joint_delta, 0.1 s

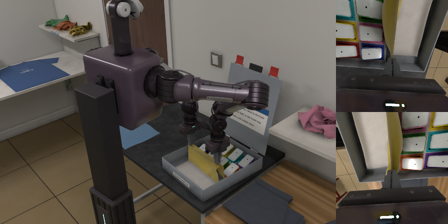R joints 84 59 -124 118 -55 -20 65, 330 -251 130, 0 0 -100, 98 -21 0, 2. L joints 78 0 -113 85 -66 -10 74, 373 -56 131, 0 0 -100, -98 20 0, 2. Torso joints 900. Base. Camera -778 -1049 1137, 62 62 -48, 68 -73 -6

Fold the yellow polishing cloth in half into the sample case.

R470504508509508473500501 L488504492520503480514501 B500500500
